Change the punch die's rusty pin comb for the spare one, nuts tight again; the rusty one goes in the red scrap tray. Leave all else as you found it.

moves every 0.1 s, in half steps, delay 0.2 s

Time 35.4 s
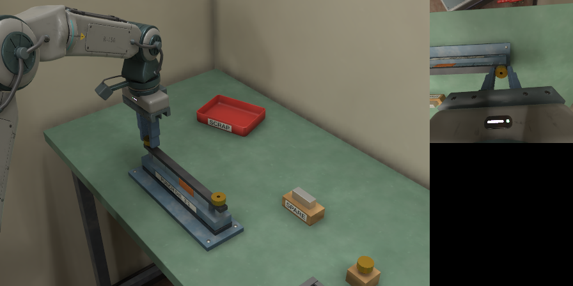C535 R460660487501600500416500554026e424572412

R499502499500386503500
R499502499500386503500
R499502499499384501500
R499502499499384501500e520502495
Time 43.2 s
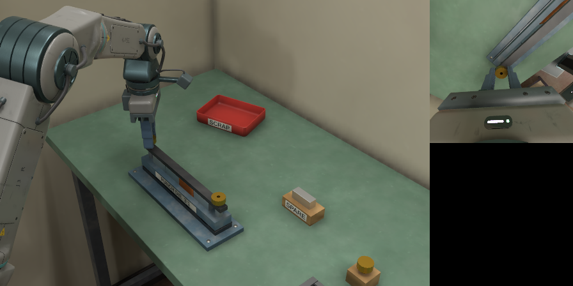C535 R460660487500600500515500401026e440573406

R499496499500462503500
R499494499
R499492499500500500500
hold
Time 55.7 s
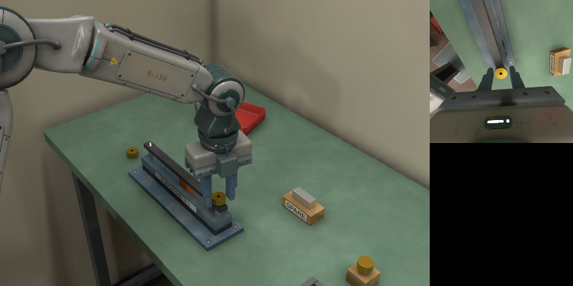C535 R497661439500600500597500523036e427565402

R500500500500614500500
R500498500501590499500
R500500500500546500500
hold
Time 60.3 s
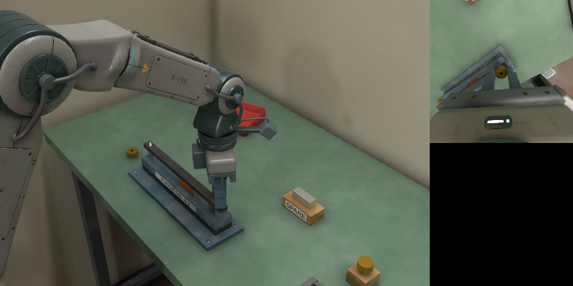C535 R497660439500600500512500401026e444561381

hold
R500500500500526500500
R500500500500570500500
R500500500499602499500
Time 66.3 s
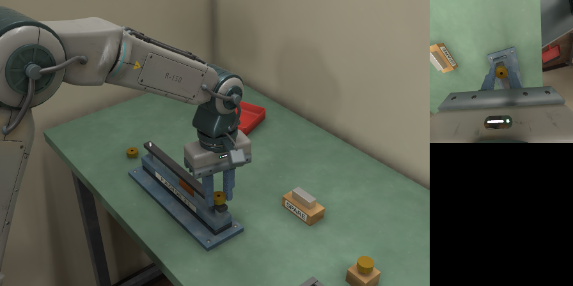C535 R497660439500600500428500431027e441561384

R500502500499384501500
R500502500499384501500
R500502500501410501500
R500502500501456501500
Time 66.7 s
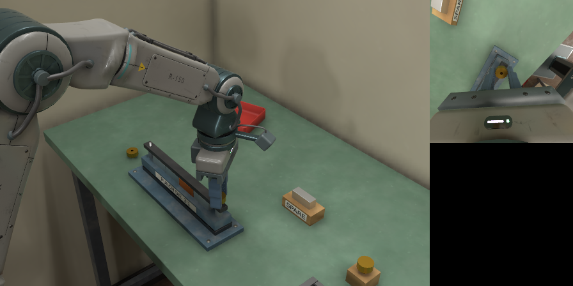C535 R497660439501600500492500400027e444561382

R500502500500488500500
hold
hold
R500502500500502500510
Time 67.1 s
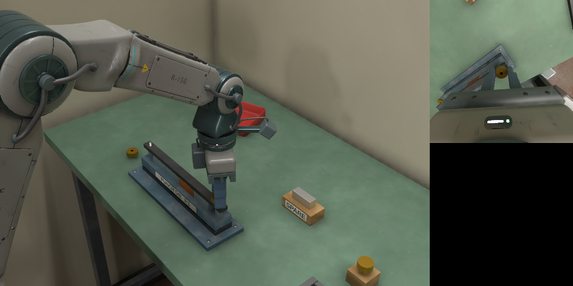C535 R497660439500600500513500401027e444561381

R500502500500502500509
hold
hold
R500500500500524500500
R500500500500568500500
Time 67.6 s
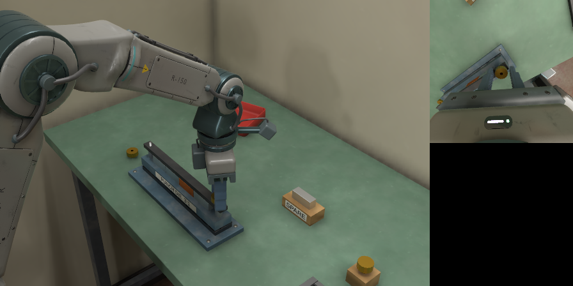C535 R497660439500600500512500401036e444561381

R500500500500602500500
R500500500499614499500
R500498500499616499500
R500498500500614500500
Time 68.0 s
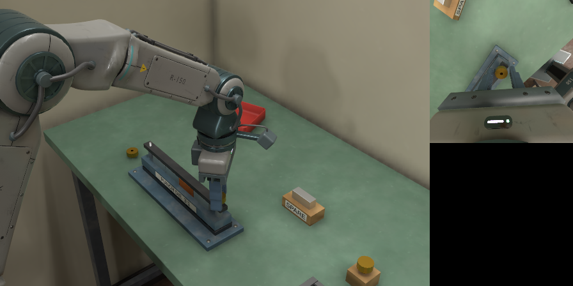C535 R497660439500600500451500413036e442561383

R500500500500614500500
R500500500500614500500
R500500500499616499500
R500500500499616499500
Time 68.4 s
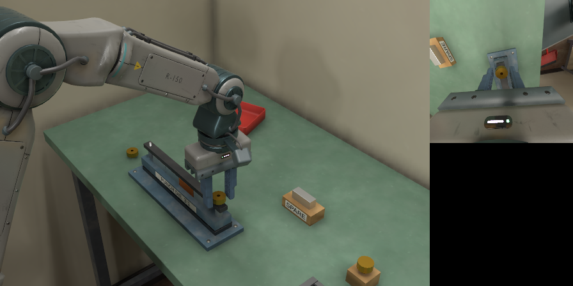C535 R497660439500600500403500478036e440561386

R500500500500614500500
R500500500500614500500
R500500500500614500500e481504521
R500500500499614499500
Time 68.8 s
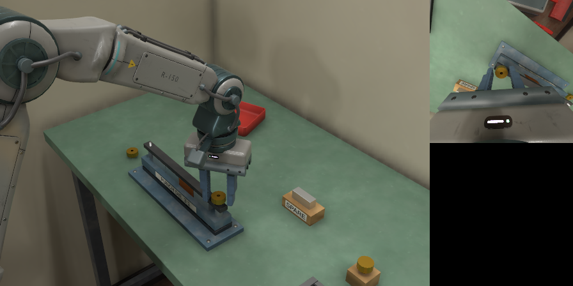C535 R497660439500600500418500558036e437562389

R500500500499614499500
R501500499500616500500
R500500500500616500500
R500500500500614500500
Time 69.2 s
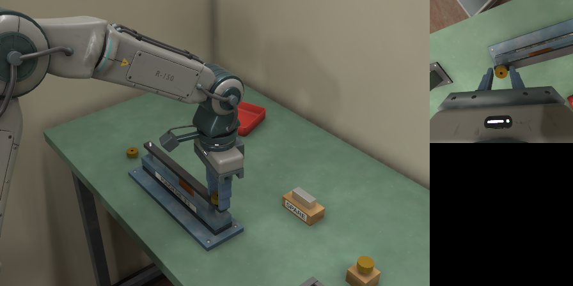C535 R497660439500600500488500599036e433562393

R500500500499614499500
R500500500499614499500
R500498500500614500500
R500500500500614500500
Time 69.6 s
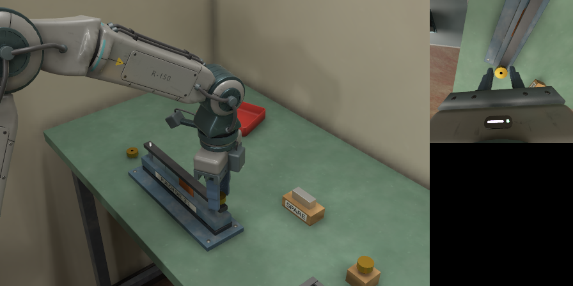C535 R497660439500600500557500582036e430564397

R500500500499614499500
R500500500499614499500e474512531
R500500500500616497500
R500500500501616499500
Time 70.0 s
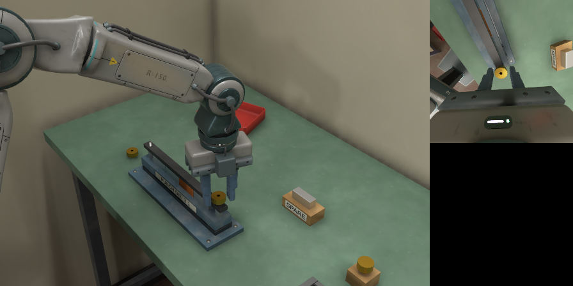C535 R497660439500600500599500513036e425566403

R500500500500590500500
R501500499500544500500
hold
R499498499500500500500
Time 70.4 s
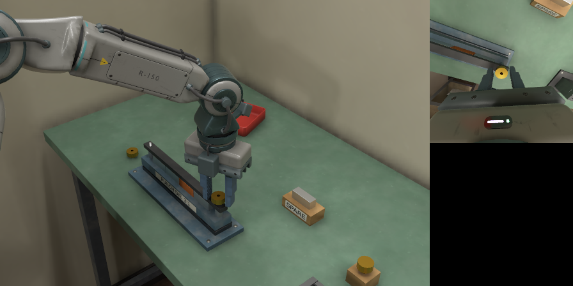C535 R497660439500600500583500445036e422568408

hold
hold
R500500500500500500486
hold
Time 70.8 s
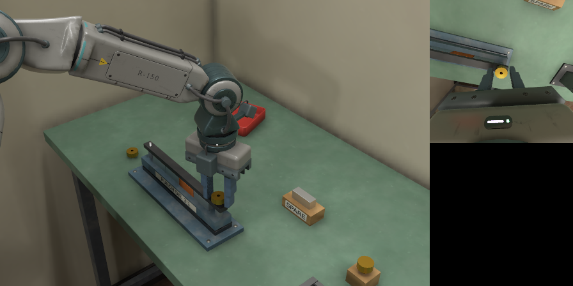C535 R497660439500600500583500444035e422568408

hold
hold
R500500500500474500493
R500500500500430500504
R500500500500398500500
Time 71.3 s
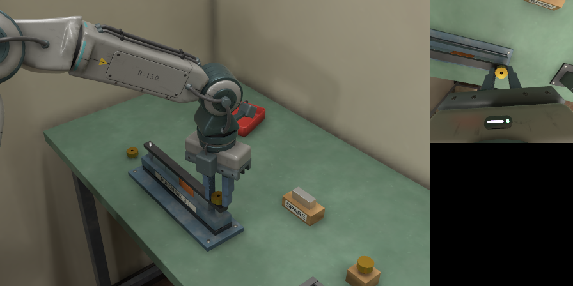C535 R497660439500600500586500449027e422568407

R500502500500388500500
R500502500499386501500
R500502500499384501500
R500502500501384501500
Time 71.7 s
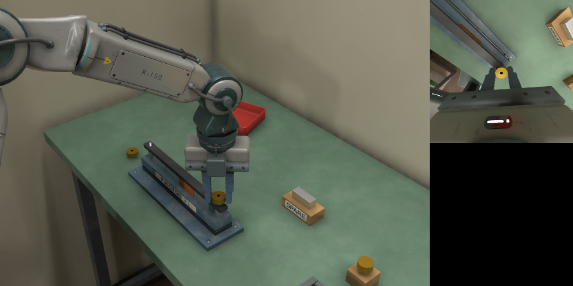C535 R497660439501600500597500524027e426565401

R500502500500386503500
R500502500500386503500
R500502500501386501500
R500502500500386500500
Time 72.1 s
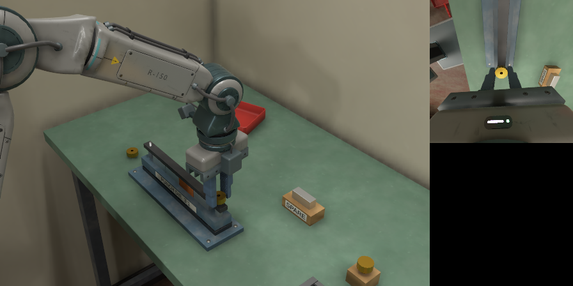C535 R497660439500600500547500588027e431563396

R500502500500386500500
R500502500500386503500
R500502500500384503500e513500490
R500502500500384500500
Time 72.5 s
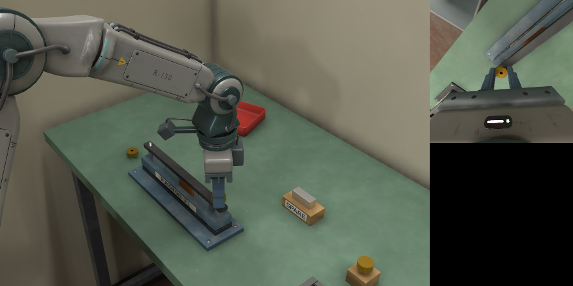C535 R497660439501600500476500597027e434562391

R500502500500386500500
R500502500501386501500
R500502500501386501500
R500502500500386503500
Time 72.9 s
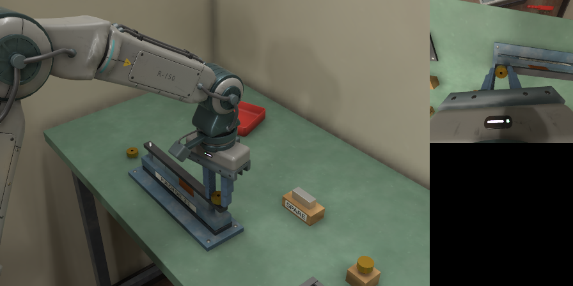C535 R497660439501600500412500547027e437561388

R500502500499386501500
R500502500500384500500
R500502500501384501500
R500502500500386503500
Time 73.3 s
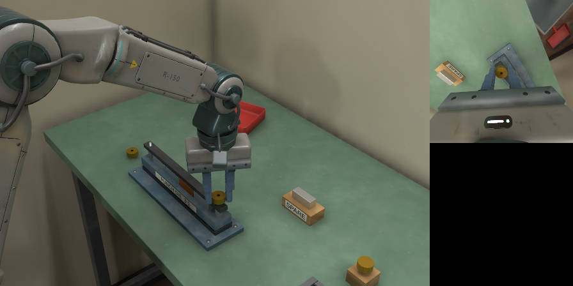C535 R497660439501600500406500467027e440561385

R500502500500386503500
R500502500501386501500
R500502500500384500500
R500502500500410500500
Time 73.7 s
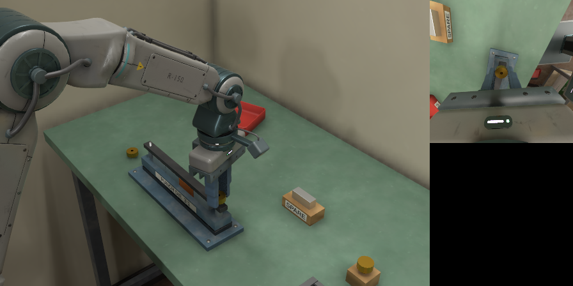C535 R497660439500600500471500404027e443561382

R500502500500454500500
hold
hold
R500502500500502500510
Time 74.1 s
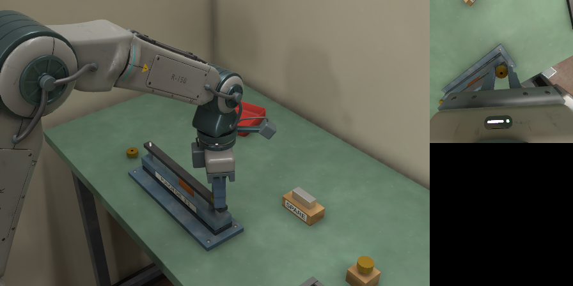C535 R497660439501600500513500401027e445561380

R500502500500502500509
R500502500500508500500
R500500500500544500500
R500500500500584500500
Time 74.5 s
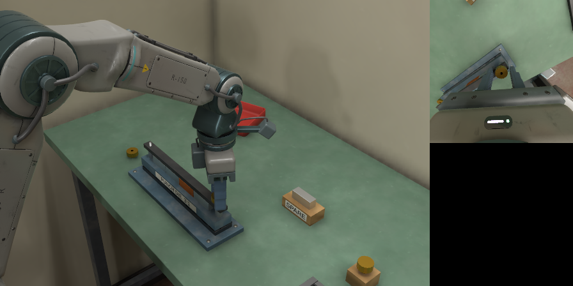C535 R497660439501600500512500401036e445561381

R500500500500604500500
R500500500500608500500
R500498500499610499500
R500498500499610499500
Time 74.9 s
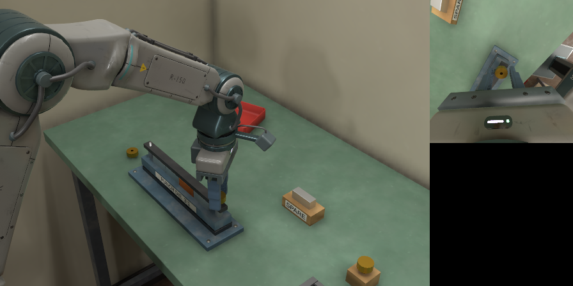C535 R497660439500600500454500411036e442561383

R500500500500608500500
R500500500500608500500e483502520
R500500500499608499500
R500500500499608499500
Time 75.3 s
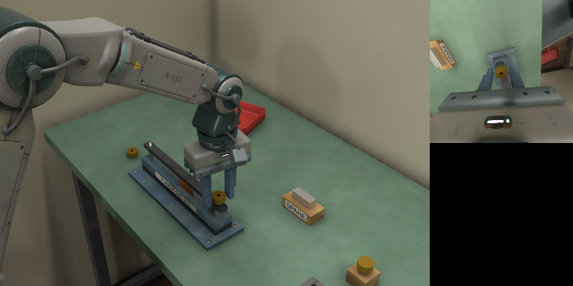C535 R497660439500600500402500480036e439561386

R501500499500608500500
R500500500500608500500
R499500501499608499500
R500500500499608499500
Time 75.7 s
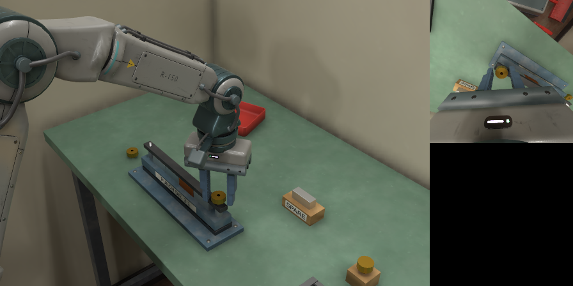C535 R497660439500600500412500547036e436562389

R501500499500608500500
R500500500500608500500
R500500500500608500500
R500500500499608499500
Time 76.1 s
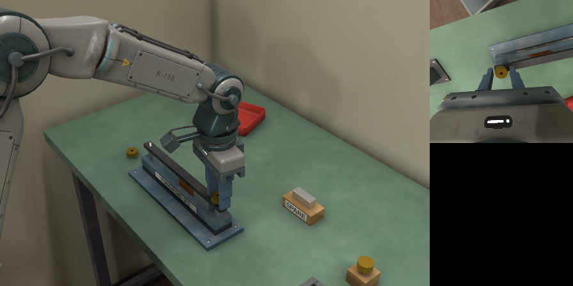C535 R497660439500600500481500598036e434562393

R500500500499608499500
R500500500500608497500
R500498500501608499500
R500498500500600500500e480508525
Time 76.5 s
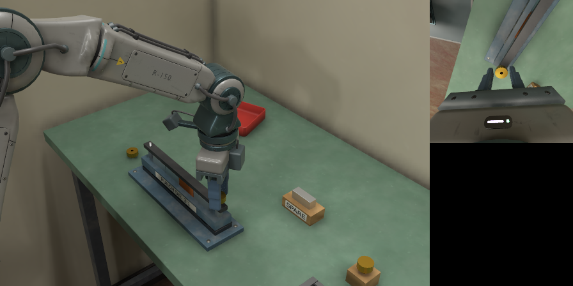C535 R497660439500600500548500588036e430563396

R501500501500564500500
R500502500500524500500
R500500497500504500500
hold
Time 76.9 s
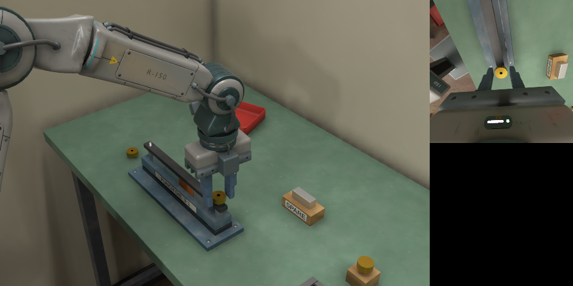C535 R497660439500600500588500547036e428564400

hold
R500500500500500500486
hold
hold
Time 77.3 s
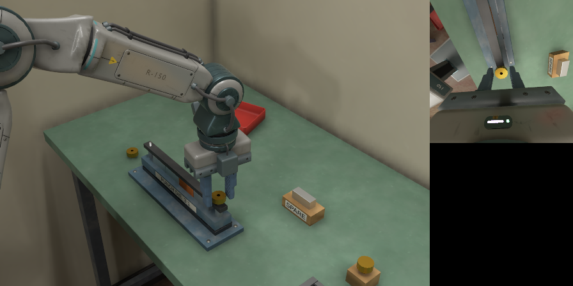C535 R497660439500600500588500547036e428564400

hold
R500500500500492500500
R500500500500456500494
R500500500500416500500
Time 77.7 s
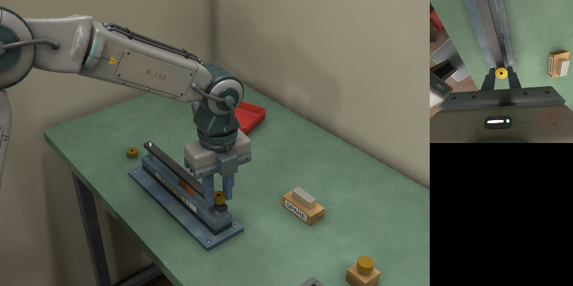C535 R497660439500600500588500547027e428564400

R500500500500396500500
R500500500501392501500
R500500500501392501500
R500500500500392500500
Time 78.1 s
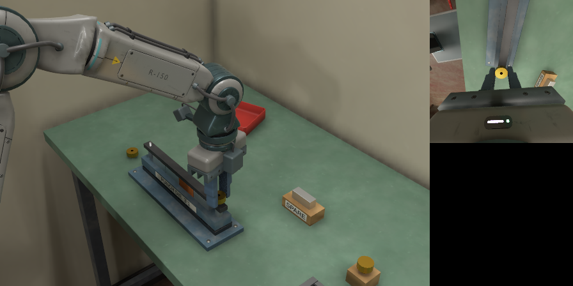C535 R497660439500600500537500593026e431563395

R500500500500392500500
R500500500500392503500
R500500500500392503500
R500500500500392500500
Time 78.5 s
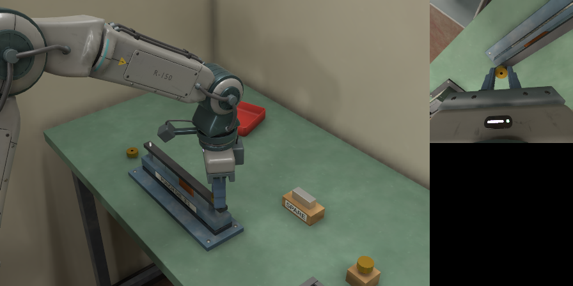C535 R497660439500600500460500592026e434562391

R500500500500392500500
R500500500501392501500
R500502500501392501500
R500502500501390501500
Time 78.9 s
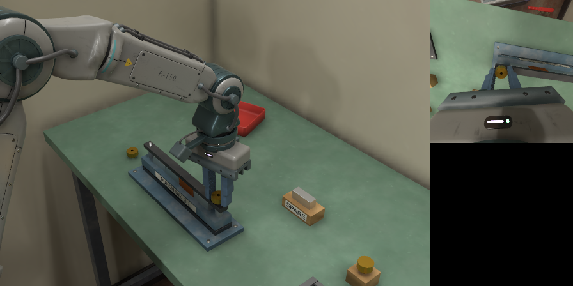C535 R497660439501600500407501537026e437561388

R500502500500390503500
R500502500500392503500
R500502500500392503500
R500502500501392501500
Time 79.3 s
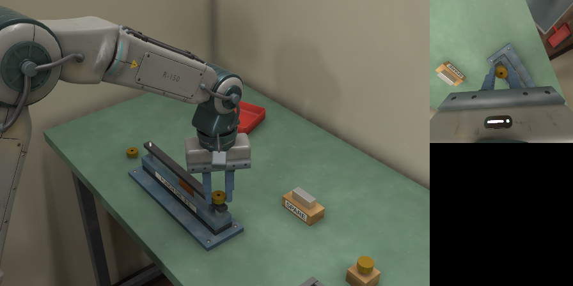C535 R497660439501600500405500468026e440561385

R500502500501392501500e509500492
R500502500499392501500
R500502500499392501500
R500500500501398501500
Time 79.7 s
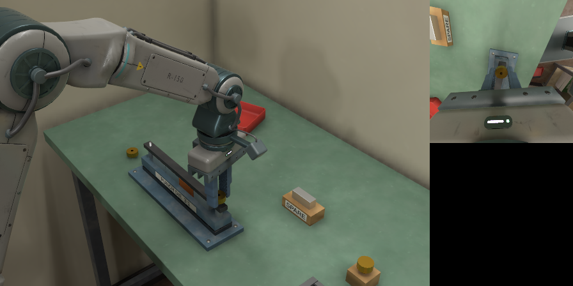C535 R497660439500600500464500407026e442561383

R500498500501436501500
R499496501500476500500
R500494500
R500494500
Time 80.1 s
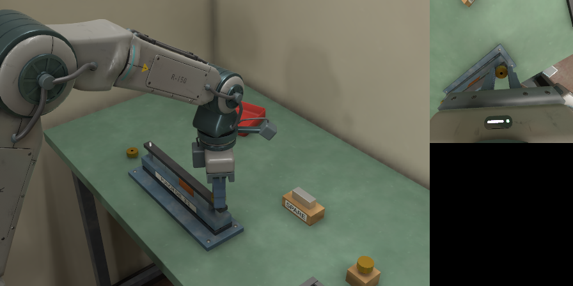C535 R497660439500600500512500401026e444561381

hold
R500498500
hold
hold
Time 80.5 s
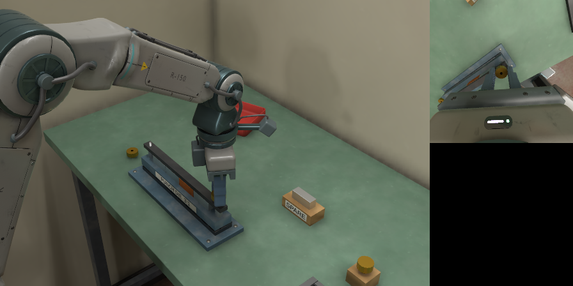C535 R497659439500600500512500401026e444561381

R503486494500520500500
R509476486500542500500
R522480468500568500500
R533494451500588500500
R540504441500602500500
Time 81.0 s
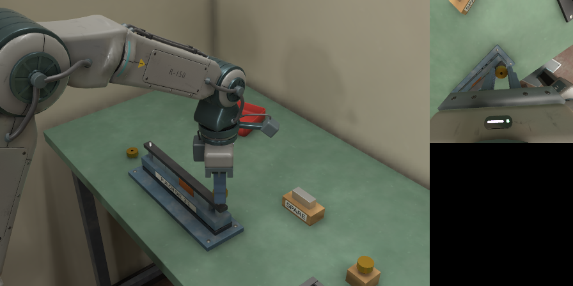C535 R499655436500600500484500401026e442560379

R537510441499606499500
R530524454499608499500
R522540468499608499500
R513556482500606500500
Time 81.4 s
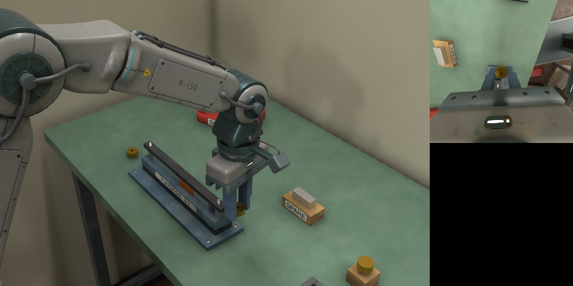C535 R508659423500600500415500448026e443560378

R506566492500604500500
R501564496499592499500
R500554500499576499500
R500542500500556500500
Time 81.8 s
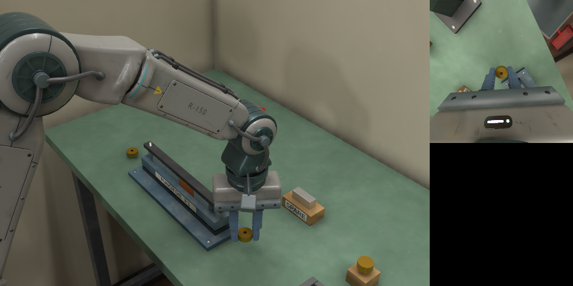C535 R509671421500600500400500509026e446563384

R500532500500536500500
R500524500500518500500
R500520500
R499512499
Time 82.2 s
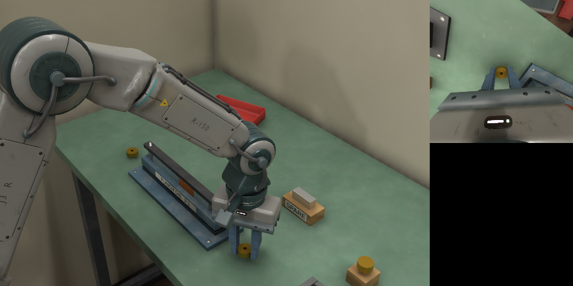C535 R509678421500600500408500538026e448566388

R500504500500500500500
hold
hold
R500500500500500500515
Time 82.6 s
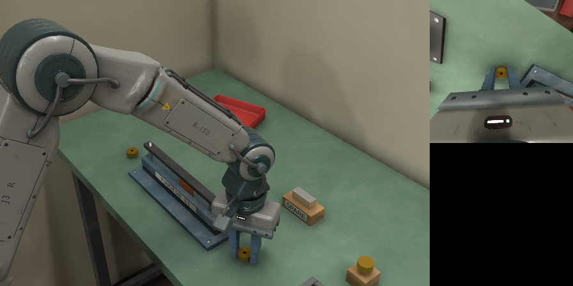C535 R509680421500600500408500539026e449566389

hold
hold
hold
R500496500500504500500
